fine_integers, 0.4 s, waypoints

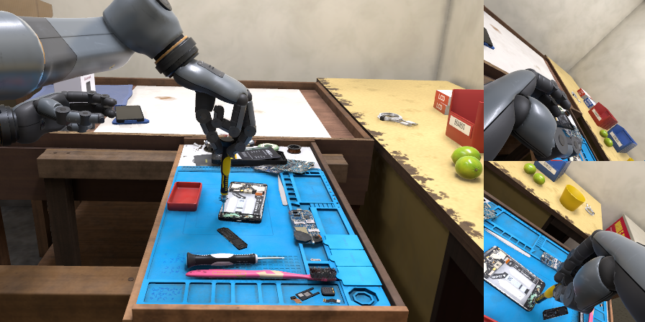R 699 -143 130, 6 -2 -100, 89 -45 6, 4, tips 17 35 123, 24 55 124, 6 56 124, -14 43 56. L 539 25 150, 89 -45 -6, -46 -89 -5, 42, tips 17 -17 124, 26 -76 124, 6 -75 124, -13 -41 66. Camera 451 -746 353, 39 85 -36, 91 -40 3
69861,-14297,12978,26358,16230,661,366,1651,3522,12287,2420,5496,12438,560,5579,12417,-1355,4259,5596,53931,2504,15038,20307,-5470,19324,4190,1696,-1749,12355,2622,-7632,12447,560,-7546,12402,-1314,-4055,6636

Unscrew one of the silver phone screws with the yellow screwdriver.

70138,-14146,12650,17207,26048,764,0,1743,4574,11976,2422,4966,12263,560,4998,12168,-1344,4264,5589,54003,2520,14987,20320,-5453,19317,4194,1713,-1730,12341,2658,-7610,12445,560,-7551,12398,-1333,-4053,6647
